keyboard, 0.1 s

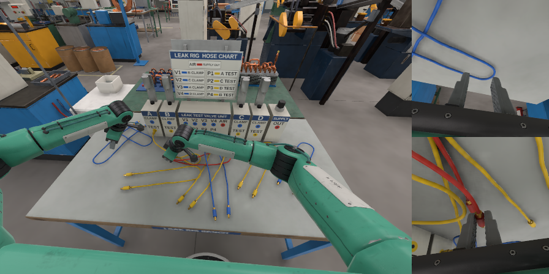R -179 585 442, -46 87 19, -36 1 -93, 14. L -443 542 492, -49 87 -2, 4 0 -100, 35. Base. Camera 1462, 0 71 70, 100 0 0

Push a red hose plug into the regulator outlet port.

R> d1 r3 s8 x6
